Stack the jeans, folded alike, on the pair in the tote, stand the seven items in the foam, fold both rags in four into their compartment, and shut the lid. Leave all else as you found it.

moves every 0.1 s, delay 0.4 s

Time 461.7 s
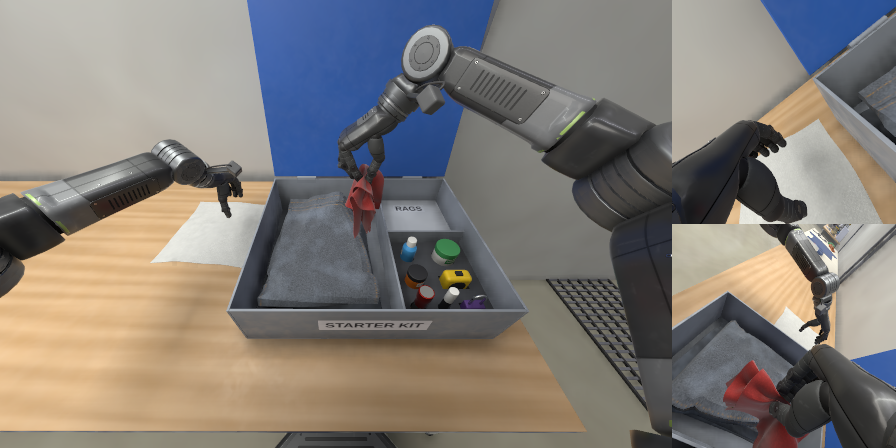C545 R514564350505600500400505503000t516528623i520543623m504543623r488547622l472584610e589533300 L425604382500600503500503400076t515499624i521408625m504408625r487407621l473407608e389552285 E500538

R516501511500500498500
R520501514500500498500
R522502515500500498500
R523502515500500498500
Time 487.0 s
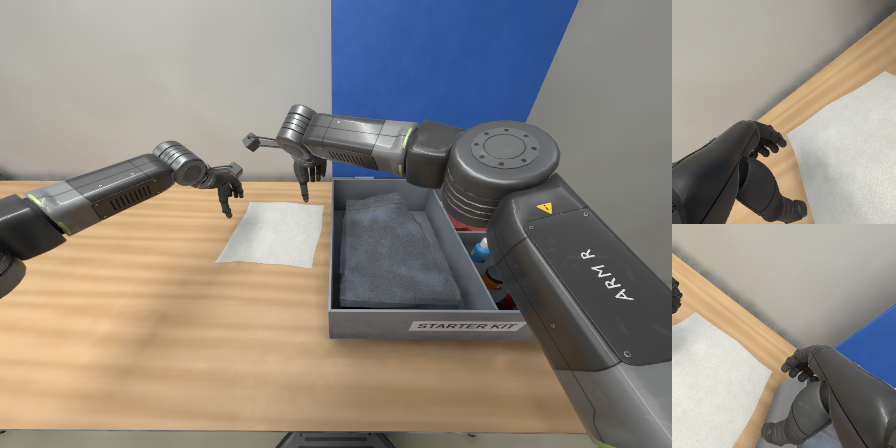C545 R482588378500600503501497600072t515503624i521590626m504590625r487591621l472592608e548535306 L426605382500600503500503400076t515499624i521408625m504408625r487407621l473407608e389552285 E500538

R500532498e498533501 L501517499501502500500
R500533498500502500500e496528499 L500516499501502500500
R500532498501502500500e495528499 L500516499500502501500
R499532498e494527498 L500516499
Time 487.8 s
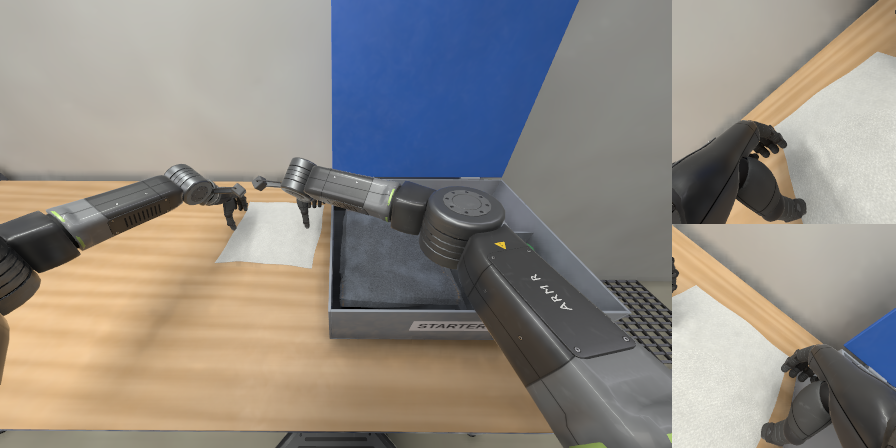C545 R482613378500600503505497600072t515503624i521590626m504590625r487591621l472592608e547557308 L425619382500600503495503400072t515497624i521410625m504410625r487409621l473411609e390557286 E500538

R501507499500501501500
L501500499
hold
hold
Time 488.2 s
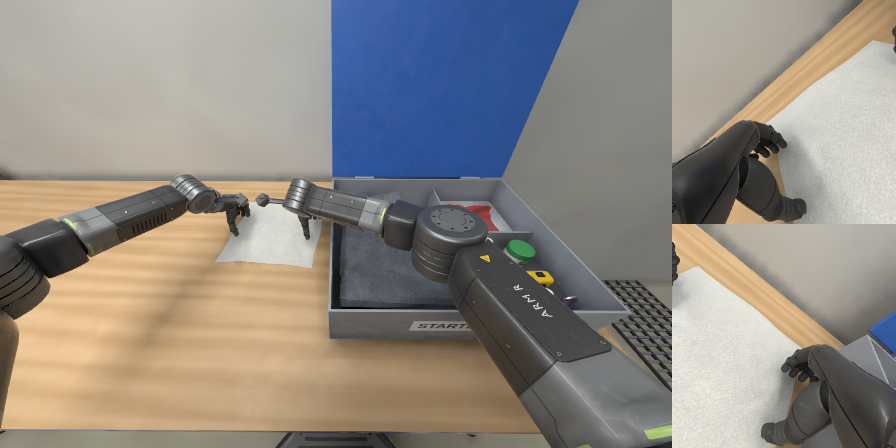C545 R481624377501600503507497600072t515503624i521590626m504590625r487591621l472592608e545565306 L425625382501600503493503400072t515497624i521410625m504410625r487409621l473411609e391561286 E500538

R501499499 L501499499
R501501499 L501501499
R501503499 L501502499
R501503499 L501502499
R502502499 L501502499
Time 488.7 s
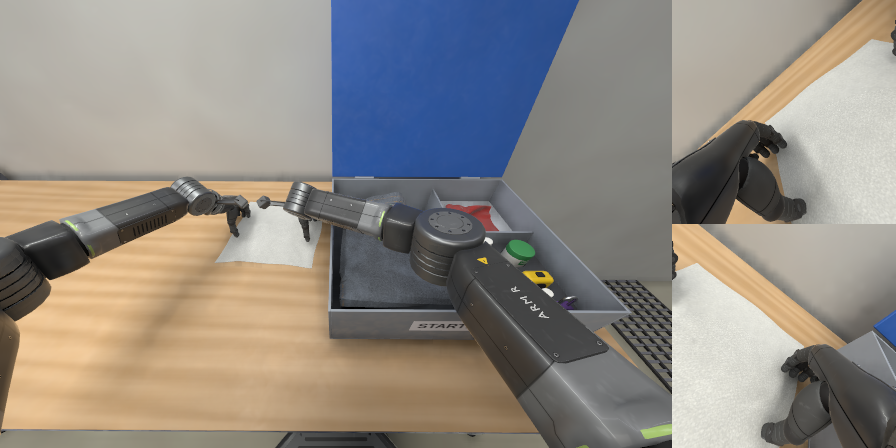C545 R481626377500600503508497600072t515503624i521590626m504590625r487591621l472592608e545566306 L425626382501600503492503400072t515497624i521410625m504410625r487409621l473411609e390561286 E500538

R502502499 L501502499
R502503499 L501502499
R501504499 L501503499
hold
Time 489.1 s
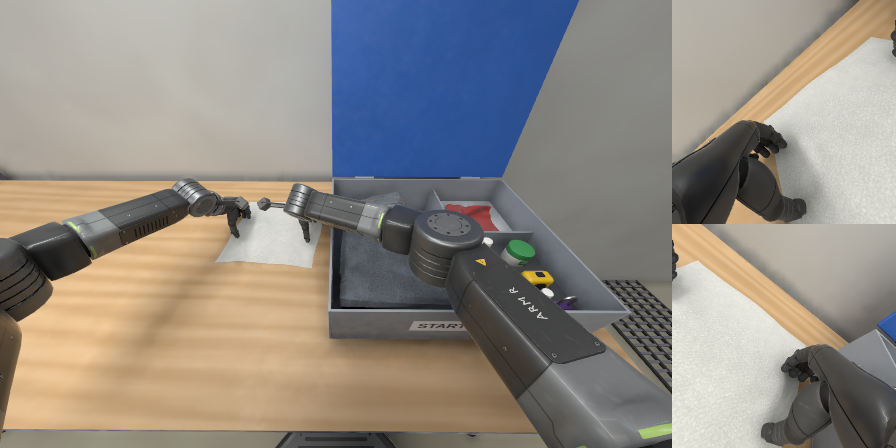C545 R481627377500600503508497600072t515503624i521590626m504590625r487591621l472592608e545567306 L425627382501600503492503400072t515497624i521410625m504410625r487409621l473411609e391562286 E500538

Rt499501500
L500503499
R501504499501500499500 Lt502499500
hold
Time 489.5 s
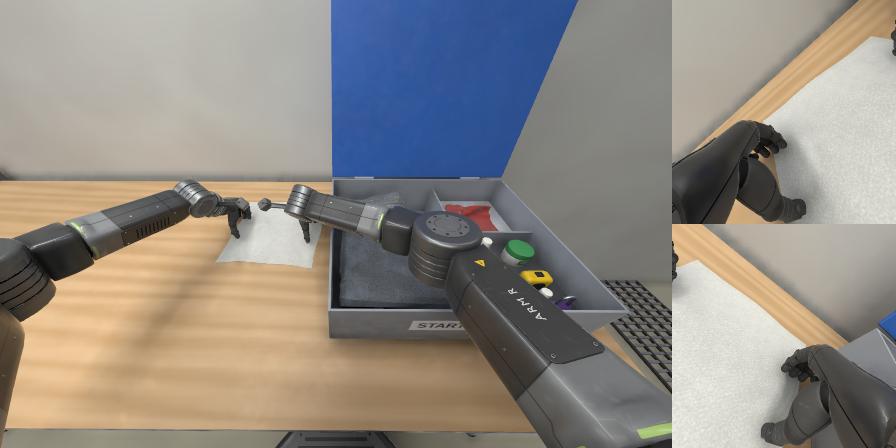C544 R481628378500600502508498600073t515503624i521590626m504590625r487591621l472592608e544568306 L425628383501600503492503400072t514497624i521410625m504410625r487409621l473411609e391562287 E500538

hold
Rt500506500i500496500m500495500r500495500l500495501 L500503499t501493500i500505500m500505500r500505500l500503500
R502503499 Ll500503500
Ri500496500m500495500r500495500l500495500 Li500505500m500505500r500505500l499502500
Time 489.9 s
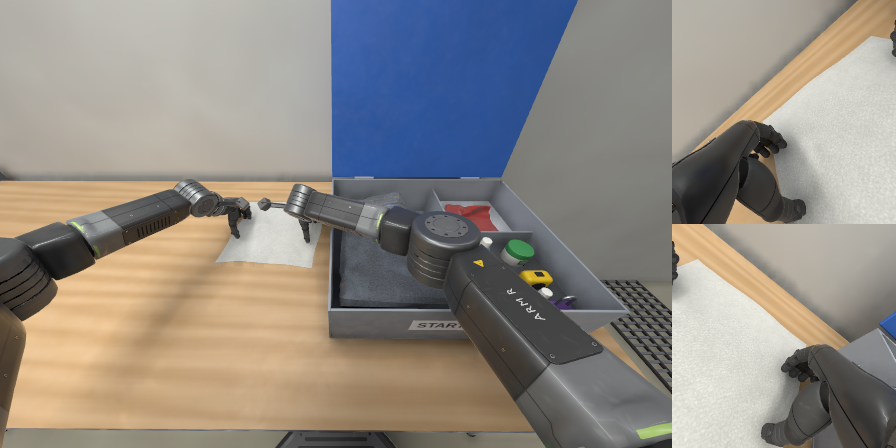C544 R481628378500600502508498600073t515503624i521590626m504590625r487591621l472592608e544568306 L425628383501600503492503400072t514497624i521410625m504410625r487409621l473411609e391562287 E500538

Rt500507500i500496500m500495500r500495500l500500499 Lt501493501i500505500m500505500r500505500l499498499
Ri500496500m500495500r500495500 Lt501492501i500505500m500505500r500505500l499497498
Ri500495500m500495500r500495500l499503498 Li500505500m500505500r500505500l499496498
Rt500507500i500495500m500495500r500495500l499503498 Lt501494500i500505500m500505500r500505500l499492498
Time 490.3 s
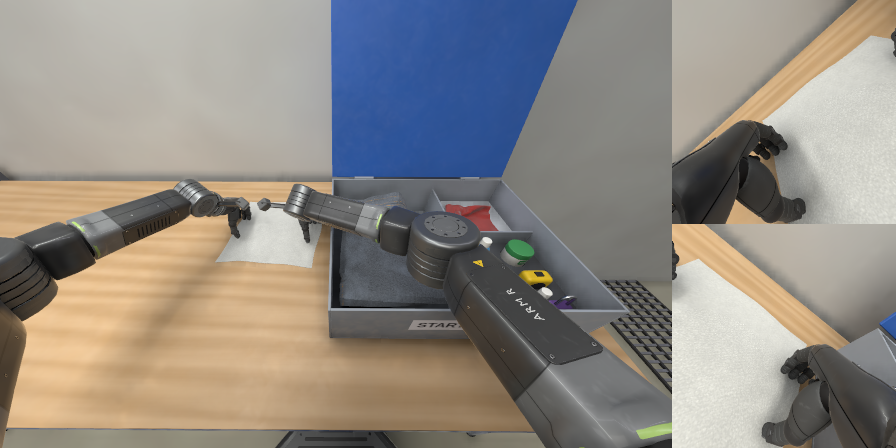C544 R481628378500600502508498600068t515504624i521587626m504586625r487587621l473585610e544568307 L425628383501600503492503400067t514496624i521414625m504414625r487413621l474417611e391562287 E500538

Ri500495500m500495500r500495500l499503498 Li500505500m500505500r500505500
Rt500507501i500495500m500495500r500495500l499508498 L500502499t501495500i500505500m500505500r500505500
Rt500507501i500495500m500495500r500495500 Lt501494500i500505500m500505500r500505500
Ri500495500m500495500r500495500 Lt501493500i500505500m500505500r500505500
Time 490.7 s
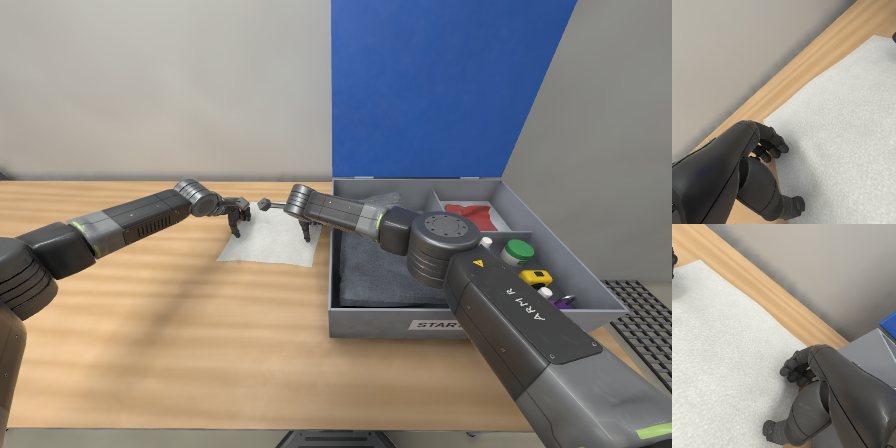C544 R481628378500600502508498600060t515506624i521582626m504581625r487581621l473582611e544568307 L425628383501600503492503400059t514494624i521420625m504420625r487419621l474417611e391562288 E500538

R502504500i500494500m500495500r500495500 L500503500i500505500m500504500r500505500
Rt501506500i500494500m500495500r500495500 Lt501493500i500505500m500504500r500505500
R502503500i500494500m500495500r500495500 Li500505500m500504500r500505500
Ri500494500m500495500r500495500 Li500505500m500504500r500505500
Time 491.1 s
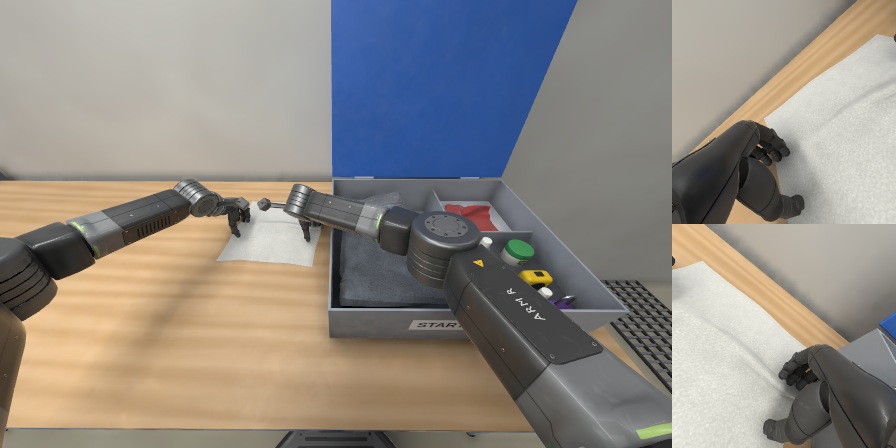C544 R481628378500600502508498600053t514507624i521576626m504575625r487575622l472589609e544568307 L425628383501600503492503400051t514492624i521426625m504426625r487425621l472410609e391562287 E500538

Rt500506500i500494500m500495500r500495500 Lt501494500i500505500m500504500r500505500
Rt500507500i500494500m500495500r500495500 Lt501493500i500505500m500504500r500505500
Ri500494500m500495500r500495500 Li500505500m500504500r500505500
Rt501507500i500494500m500495500r500495500 L500502499t501494500i500505500m500504500r500505500
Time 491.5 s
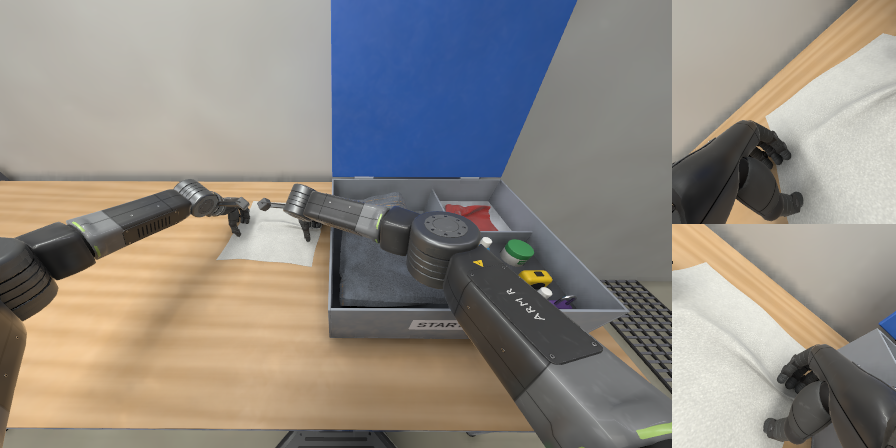C544 R481628378500600502508498600045t515509624i521569626m504568625r487569621l472590609e544568307 L425628383501600503492503400042t514489624i521432625m504431625r487431621l472410609e391563287 E500538

Rt501507500i500494500m500495500r500495500 Lt501494500i500505500m500504500r500505500
Rt501508500i500494500m500495500r500495500 Lt501494500i500505500m500504500r500505500
Ri500493499m500495500r500495500 L500503499t500494500i500506500m500505500r500505500
Rt500508500i500493499m500495500r500495500 Lt500494500i500506500m500505500r500505500
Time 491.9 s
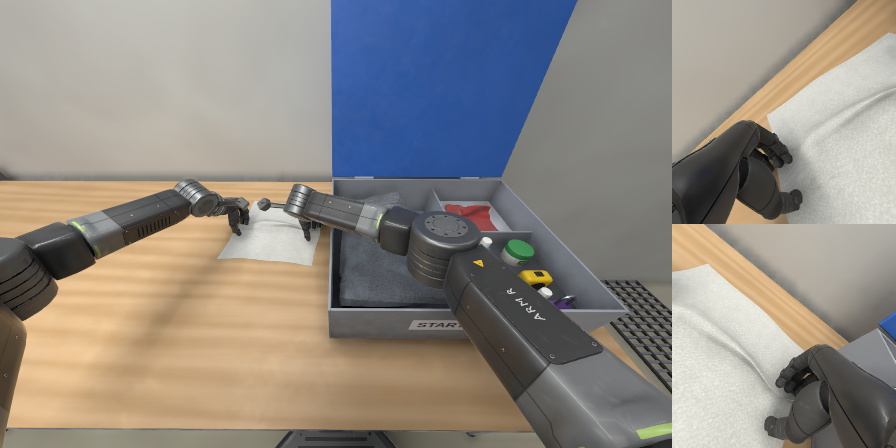C544 R481628378500600502508498600036t514511624i521562626m504562625r487562622l472590609e544568307 L425628383501600503492503400034t514486624i521438626m504436625r487437622l472410609e391563287 E500538

Rt500508500i500494499m500495500r500495500 Lt500494500i500506499m500505500r500505500
Rt500508500i500495500m500495500r500495500 Lt501494500i500506499m500505500r500505500
Rt500508500i500495499m500495500r500495500 Lt501494500i500505499m499505500r500505500
Rt501509500m500495500r500495500 Lt501494500i500504499m499505500r500505500
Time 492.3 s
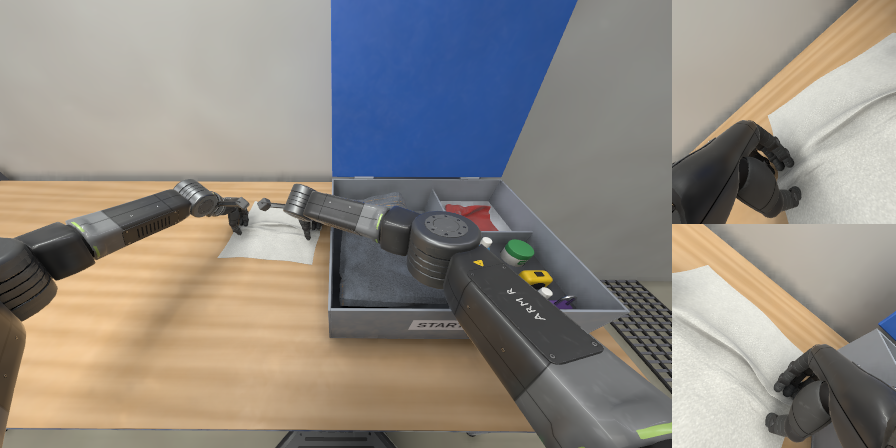C544 R481628378500600502508498600025t515515624i521554626m504556625r487557622l472590609e544568307 L425628383501600503492503400025t514482624i521445626m504441625r487443622l472410609e391563287 E500538

Rt501509500m500496500r500496500 Lt500494500m500505500r500505500
Rt501510500 Lt500494500m500505500
Rt500510499 Lt500493500m500504500
Rt500508499 Lt501493500
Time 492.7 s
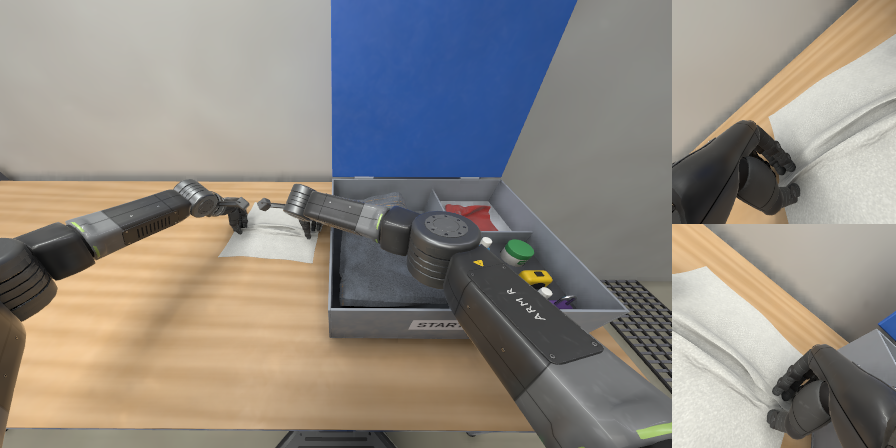C544 R481628378500600502508498600015t514519625i521548625m504550625r487550622l472590609e544568307 L425628383501600503492503400014t515478624i521451625m504447625r487449622l472410609e391563287 E500538

Rt502523493i499492497m500494497 Lt501493500
Rt505538483i498483491m501489494l500498500 Lt501493500
Rt507547472i497476485m501486491l501498501 Lt500493500i500499501
Rt507546473i497475485l500497501 Lt500493500i500497501
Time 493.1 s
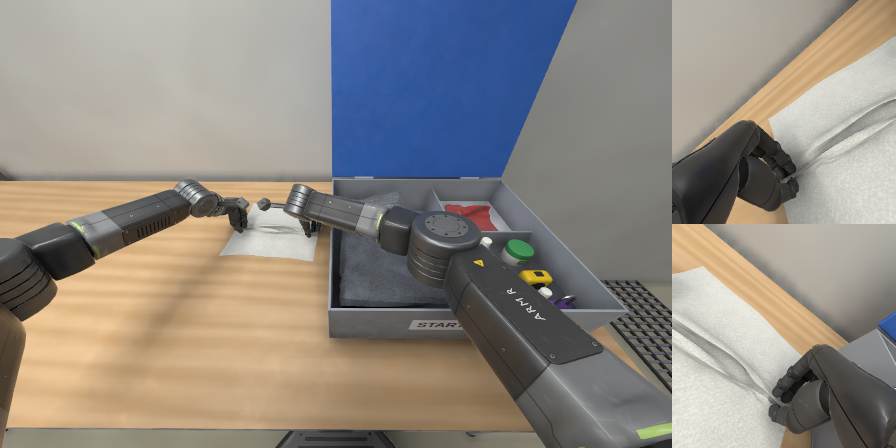C544 R481628378500600502508498600006t515526625i521547625m504547626r488547622l472590609e544568307 L425628383501600503492503400006t514473625i521453624m504453625r487453622l472410609e391563287 E500538

Rl500497501 L499503499t500493500
R502503499l500498500 Lt501489497i499504499m501503499
Rt507546473i496473484 Lt503471487i498516493m501508495l500501500
R501504499 Lt506456474i497525487m502513492l500502501
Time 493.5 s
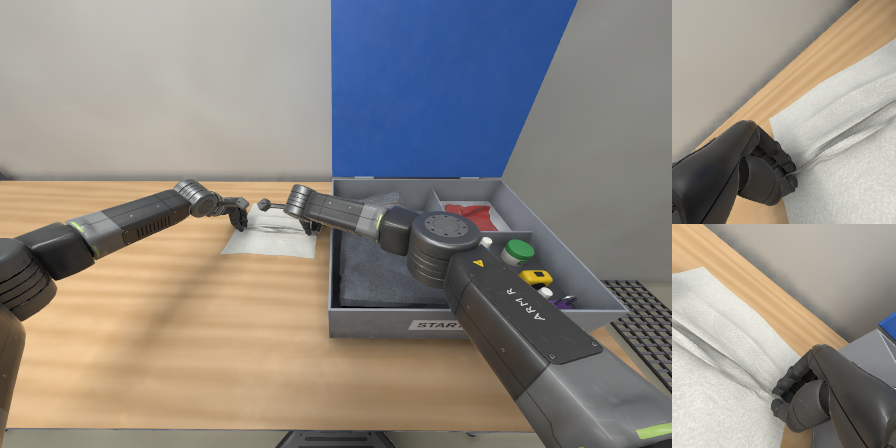C544 R481628378500600503508497600000t515533623i521547625m504546625r487547622l472588609e544568306 L425628383501600503492503400000t515468625i521452625m504453626r488453622l472410609e391563287 E500538

Rl500499500 Lt507452469i497528484m502514491l500503501
Rt507546472 Ll500503501
R502503499l500498500 Ll500502500
L500503499499500501500t507453469
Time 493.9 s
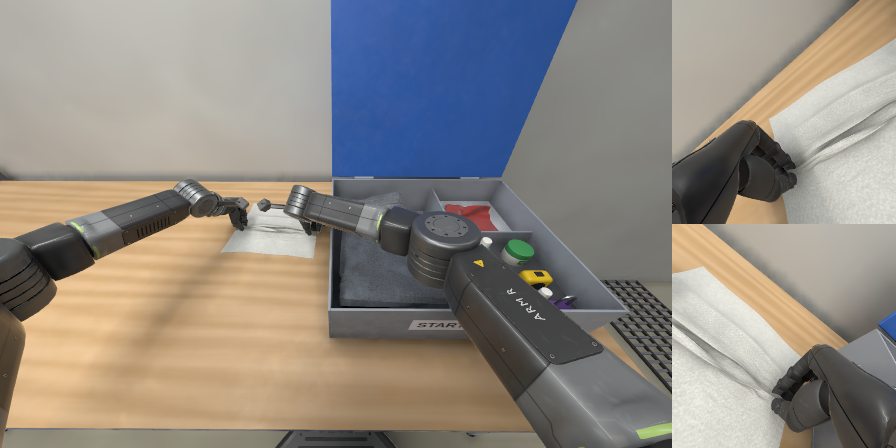C544 R481628378500600503507497600000t515533623i521548625m505547625r488547622l472586610e544568307 L425628383501600504492504400000t515464625i521451625m503454625r487453622l472411609e391563287 E500538

hold
Rl500499500 Ll500501500
Lt507453469l501502500
Rm501486491l500499500
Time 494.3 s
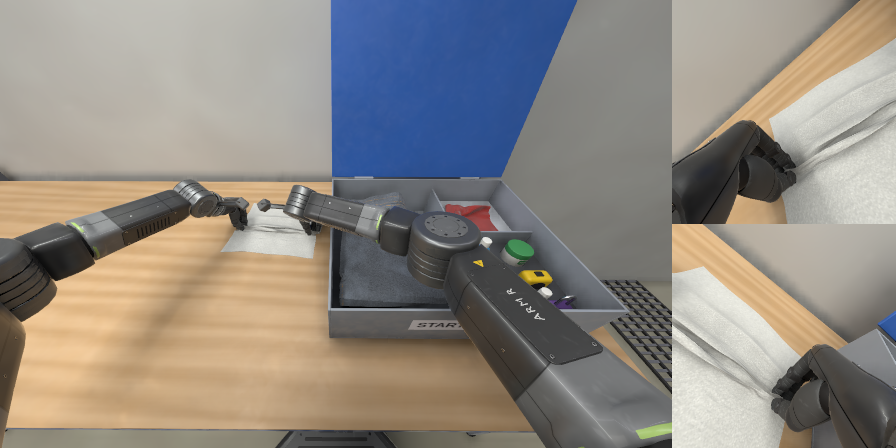C544 R481628378500600503507497600000t515533623i521548625m505547625r488547622l472584610e544568307 L425628383501600504492504400000t515463624i521450625m504454625r488453622l472414610e391563287 E500538

Rl500499500
Rl500499500 Lt507455472i497527485m502511493r500499500l500501500
Rt507547472l500499500 L499502499t503471485i499512493m501500497r499491501l499505500
Rl500499500 L499501499t501487496i499502498m500495499r500493500l499517501
L499499499t499504500i499489500m500486501r500490500
Rl500499500 Lt499514501i499483500m500483500r501491499l500508500
L500496500t499523501i498477499m501479500r501486500l501496499
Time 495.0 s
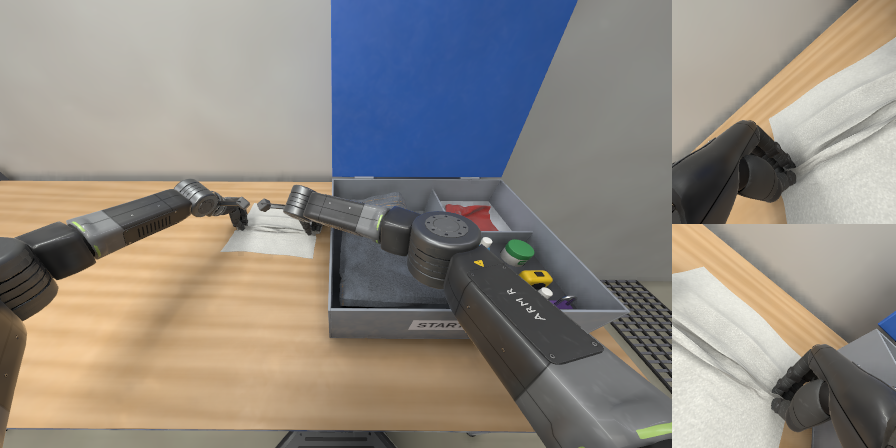C544 R481628378500600503507497600000t515534623i521548625m504547625r488547622l472582610e544568306 L426628383501600503492503400000t515463624i521450625m504454625r488453622l473416610e391562287 E500538

L501495500t500523500i499479499m501482500r500484500l501490499
Rl500499500 L502495500t500521500i500483500m500482501r500481500l500485499
L502496501t500515500i501487501m500484501r500480500l501486500
L502496501t500508500r500485500
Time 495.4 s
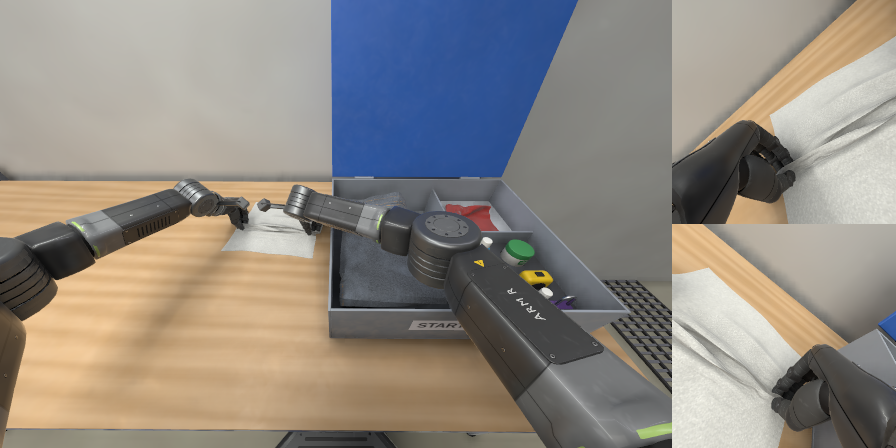C545 R481628378500600503507497600000t515534624i522548625m504547625r488547622l472581610e544568306 L425628382500600503492503400009t515465624i521441625m504441625r487442622l472432610e391562287 E500538

Rl500499500 L501496501499500500500i500496500
L501497501l500498499
L502498501
Rl501499500 L502499501
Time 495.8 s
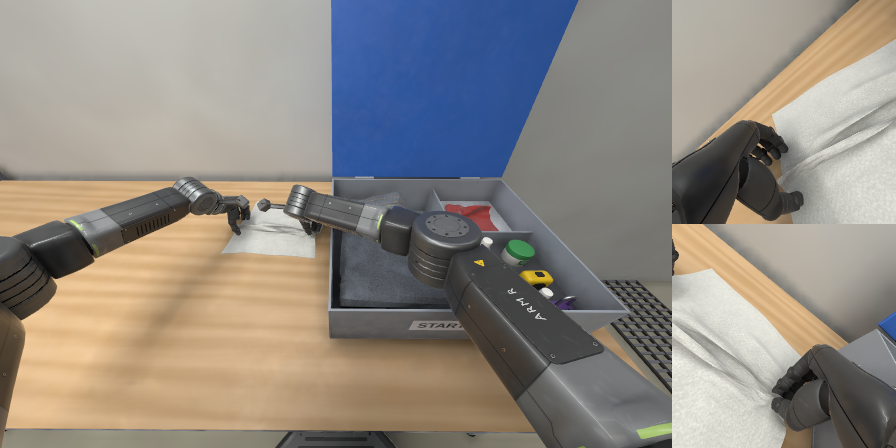C545 R481628378500600503507497600000t515534624i522548625m504547625r488547622l472580610e544568306 L425626383500600503492503400059t515491624i521417625m504418626r488421622l472416610e391562287 E500538

L502500501
Rl500499500 L502500501
Rl500499500 L502500501
L502499502
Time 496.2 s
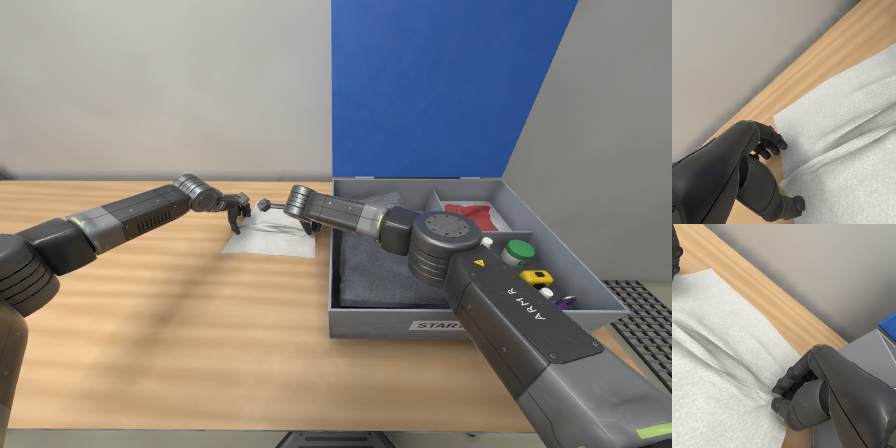C545 R481628378500600503507497600000t515534624i522548625m504547625r488547622l472579610e544568306 L426625384500600502492502400066t515494624i521413625m504413626r488412622l473413610e392562288 E500538

Rl500499500 L502499502
L502499502
Rl500499500 L502500502
Rl500499500 L502501502
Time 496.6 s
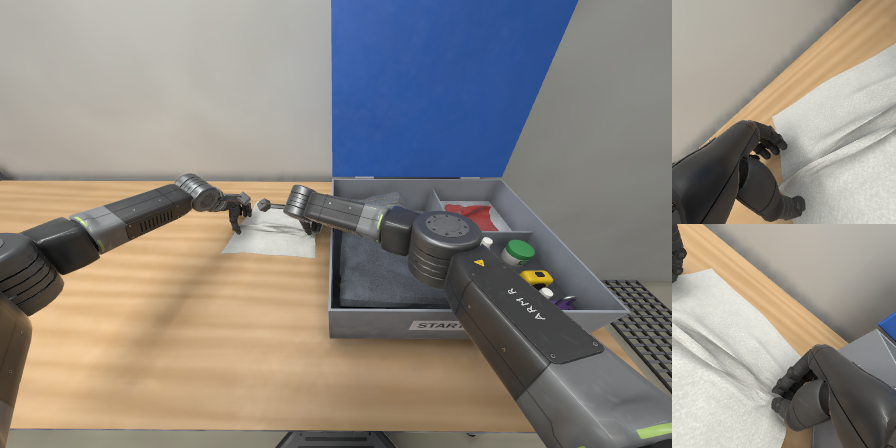C545 R481628378500600503507497600000t515534624i522548625m504547625r488547622l472578610e544568306 L426626384500600502492502400066t515494624i521413625m504412626r488412622l474414610e393562288 E500538

L502500502
Rl500499500
Rl500499500 L501499500
hold
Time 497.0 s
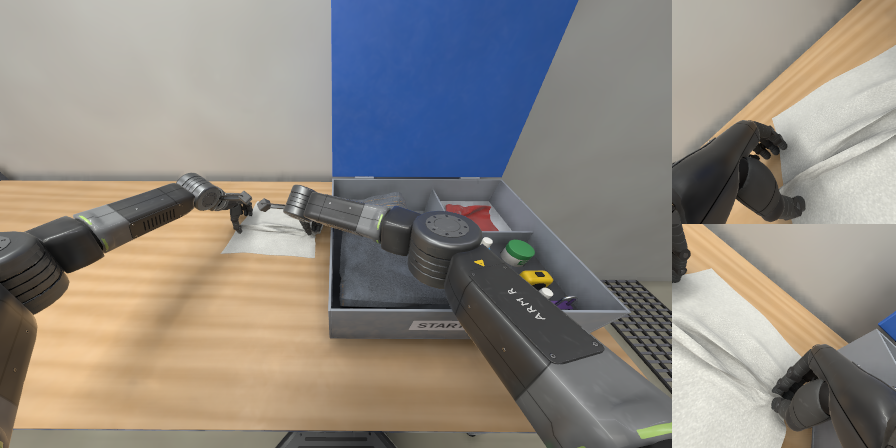C545 R481628378500600503507497600000t515534624i522548625m504547625r488547622l472577610e544568306 L426626385500600502492502400066t515494624i521413625m504412626r488412622l474414610e394562289 E500538

Rl500499500
Rl500499500
hold
Rl500498500
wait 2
Rl500498500 L502498500500503501500
L503498501500505501500
Rl501498500 L504498501500506500500
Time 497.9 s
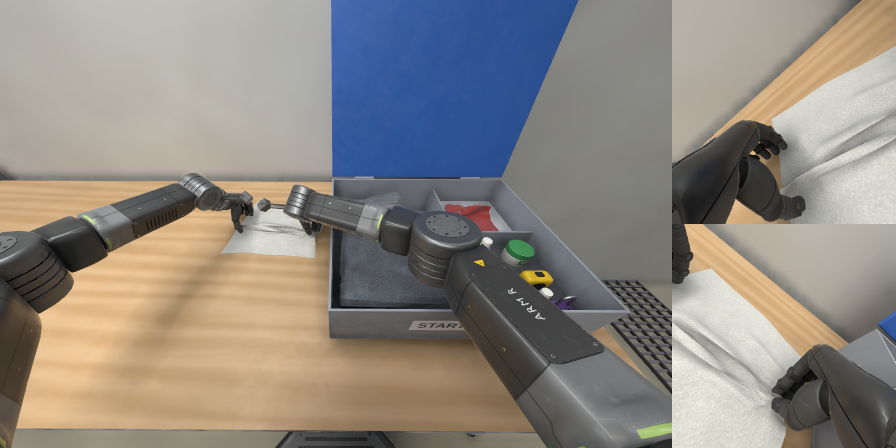C545 R481628378500600503507497600000t515534624i522548625m504547625r488547622l472575610e544568306 L427626386500600502492502400066t515494624i521413625m504412626r488412622l474414610e395562290 E500538

Rl501497499 L503498501500505500500
L503498501500505500500
Rl500498500 L503498501500505500500
Rl500498500
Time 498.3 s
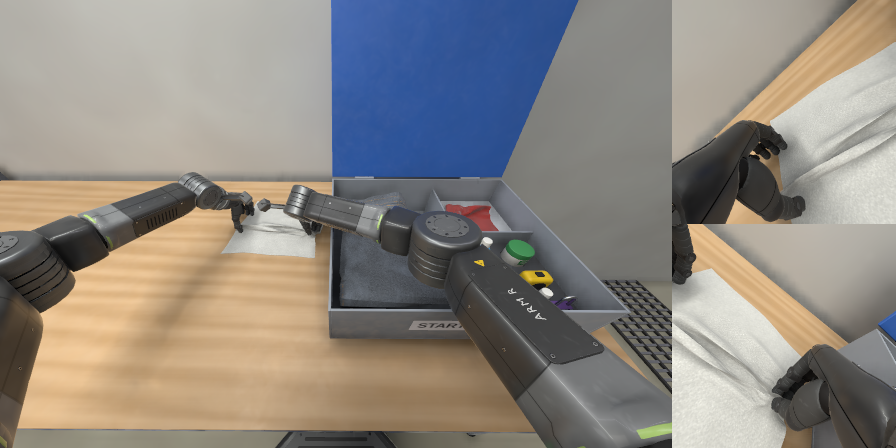C545 R481628378500600503507497600000t515534624i522548625m504547625r488547622l472572610e544568306 L427626386500600502488502401066t515494624i521413625m504412626r488412622l474414610e395563290 E500538

hold
Rl500498500
Rl500498500
Rl500498500
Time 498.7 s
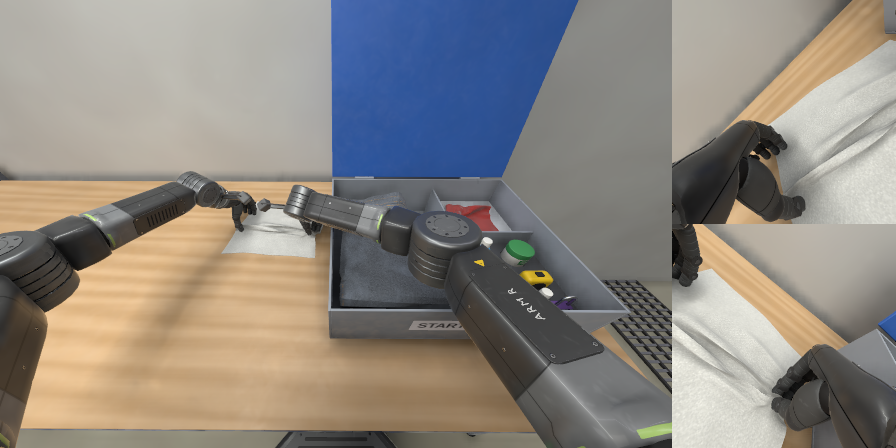C545 R481628378500600503507497600000t515534624i522548625m504547625r488547622l473569609e544568306 L428626387500600502481502402066t515494624i521413625m504412626r488412622l474414610e396563291 E500538

Rl500498500 L501500499
Rl500498500 L501501499
Rl500498500 L501502499
Rl500498500 L501503499
Rl500498500 L501503499
Rl500498500 L501503500
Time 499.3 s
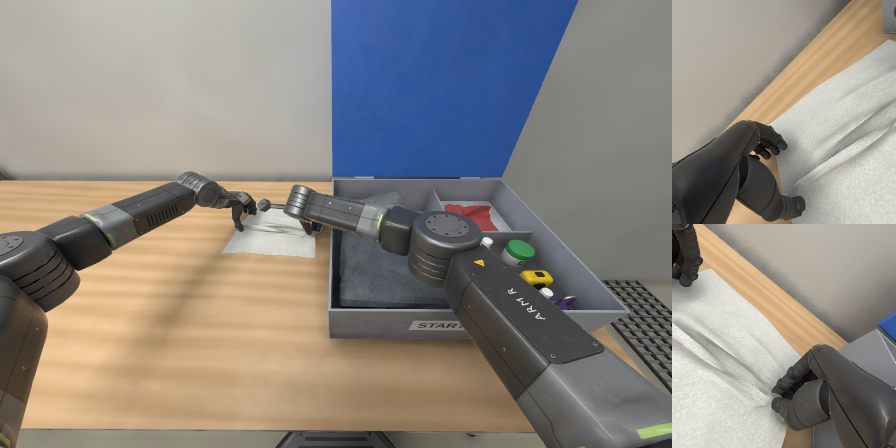C545 R481628378500600503507497600000t515534624i522548625m504547625r488547622l473566609e544568306 L428626387500600502481502402066t515494624i521413625m504412626r488412622l474414610e396563291 E500538

Rl501498500 L501503500
Rl501497500 L501503499
Lm499500500
hold
